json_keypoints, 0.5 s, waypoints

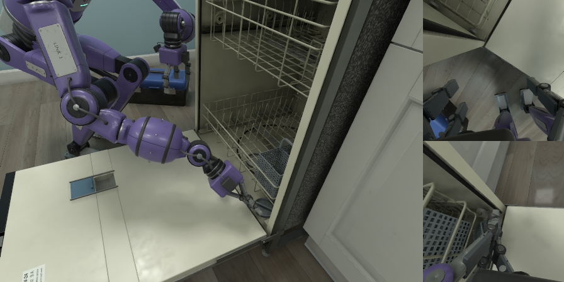R 839 -254 218, 78 -2 -63, -50 -62 -60, 0. L 401 97 384, 0 0 -100, 0 -100 0, 128. Camera 847 -764 855, -24 75 -62, 94 33 4
{"right": {"points": [745.3, -251.5, 292.8, 843.7, -248.1, 223.5, 833.6, -260.6, 211.5]}, "left": {"points": [401.5, 97.0, 504.1, 401.5, 23.0, 384.1, 401.3, 171.0, 384.1]}}

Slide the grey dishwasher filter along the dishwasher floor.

{"right": {"points": [757.4, -240.1, 264.2, 862.2, -238.3, 204.9, 853.3, -250.9, 192.2]}, "left": {"points": [401.6, 96.9, 503.9, 401.5, 22.8, 383.9, 401.3, 170.8, 383.8]}}
